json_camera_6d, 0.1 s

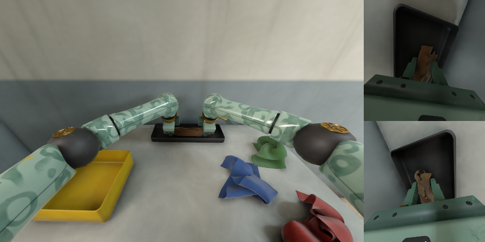R 121 51 634, 1 53 85, -3 85 -53, 32. L -56 49 634, 0 54 84, 4 -84 54, 38. Base. Head 0 32. Camera 1243, 0 -85 -52
{"right": {"position": [0.121, 0.051, 0.634], "rotation": [1.000, 0.021, -0.021, -0.029, 0.846, -0.533], "gripper": 0.032}, "left": {"position": [-0.056, 0.049, 0.634], "rotation": [-0.999, -0.031, 0.018, 0.035, -0.842, 0.539], "gripper": 0.038}, "base": [0.000, 0.000, 0.000], "head": [0.000, 0.551]}

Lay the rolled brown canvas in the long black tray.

{"right": {"position": [0.121, 0.050, 0.634], "rotation": [1.000, 0.022, -0.021, -0.030, 0.846, -0.533], "gripper": 0.039}, "left": {"position": [-0.056, 0.047, 0.635], "rotation": [-0.999, -0.031, 0.018, 0.035, -0.842, 0.539], "gripper": 0.043}, "base": [0.000, 0.000, 0.000], "head": [-0.002, 0.551]}
